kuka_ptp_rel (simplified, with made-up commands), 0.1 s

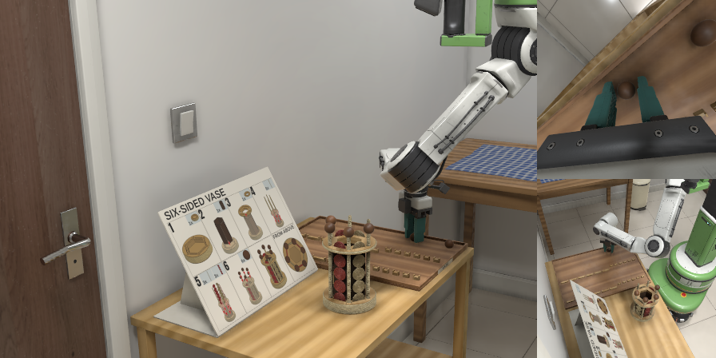R joints -52 49 115 106 -44 -83 -121, 616 -119 22, 0 0 -100, -81 59 0, 32. Torso joints 547. Base. Camera 29 1780 774, 47 -84 -28, -88 -48 -3

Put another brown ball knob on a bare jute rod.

GRIP(29.4)
